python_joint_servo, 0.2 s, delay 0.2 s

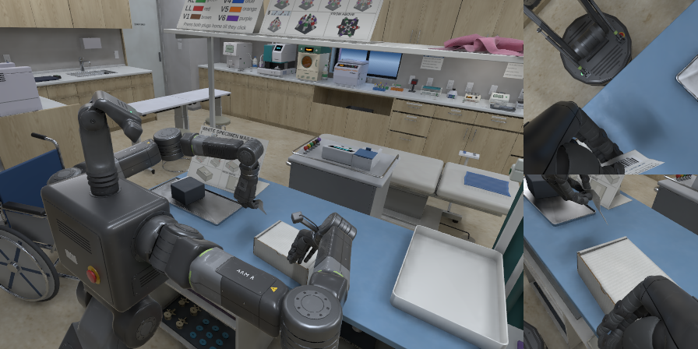R joints 57 97 -58 112 124 -61 -14, 329 -362 152, -28 32 -90, 86 50 -9, 0, tips 15 41 124, 22 51 126, 4 50 125, -13 51 122, -28 53 110. L joints 103 -8 -88 71 94 -98 -108, 465 -110 202, 67 0 -74, 73 -15 66, 0, tips 15 -38 124, 21 -49 125, 4 -52 124, -13 -48 122, -28 -59 109. Torso joints 309. Base. Camera -326 -657 788, 75 48 -45, 56 -83 4
right.servo_j([0.995, 1.700, -1.011, 1.961, 2.166, -1.061, -0.237])
right.gripper.move(0.000)
right.move_thumb(0.015, 0.041, 0.124)
right.move_index(0.022, 0.051, 0.126)
right.move_middle(0.004, 0.050, 0.125)
right.move_ring(-0.013, 0.051, 0.122)
right.move_little(-0.028, 0.053, 0.110)
left.servo_j([1.789, -0.141, -1.532, 1.233, 1.636, -1.706, -1.883])
left.gripper.move(0.000)
left.move_thumb(0.015, -0.038, 0.124)
left.move_index(0.021, -0.049, 0.125)
left.move_middle(0.004, -0.052, 0.124)
left.move_ring(-0.013, -0.048, 0.122)
left.move_little(-0.028, -0.059, 0.109)
torso.move(0.309)
base.move(0.000, 0.000, 0.000)

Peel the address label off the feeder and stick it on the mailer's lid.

right.servo_j([0.993, 1.702, -1.016, 1.952, 2.175, -1.061, -0.252])
right.move_thumb(0.015, 0.044, 0.123)
right.move_index(0.021, 0.048, 0.125)
right.move_middle(0.004, 0.049, 0.124)
right.move_little(-0.027, 0.054, 0.109)
left.servo_j([1.789, -0.154, -1.534, 1.217, 1.635, -1.708, -1.886])
left.move_thumb(0.015, -0.043, 0.123)
left.move_index(0.021, -0.050, 0.125)
left.move_middle(0.004, -0.050, 0.124)
left.move_ring(-0.013, -0.047, 0.122)
left.move_little(-0.027, -0.059, 0.109)
base.move(0.000, -0.040, 0.000)
